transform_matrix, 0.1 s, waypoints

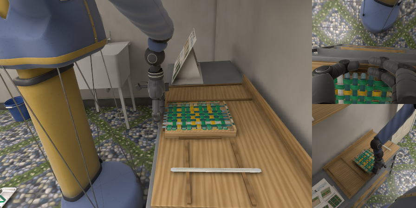R 502 -72 35, -3 0 -100, -25 97 0, 20, tips 0 -22 159, 15 20 160, -15 20 160. Base. Camera 797 -789 499, -34 82 -46, 94 34 -9
matrix: -0.967 -0.251 -0.033 0.502 -0.251 0.968 -0.005 -0.072 0.033 0.004 -0.999 0.035; gripper: 0.020; thumb: 0.000 -0.022 0.159; index: 0.015 0.020 0.160; middle: -0.015 0.020 0.160
base: 0.000 0.000 0.000

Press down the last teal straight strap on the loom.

matrix: -0.968 -0.249 -0.027 0.502 -0.249 0.968 0.000 -0.071 0.026 0.007 -1.000 0.035; thumb: 0.000 -0.021 0.159
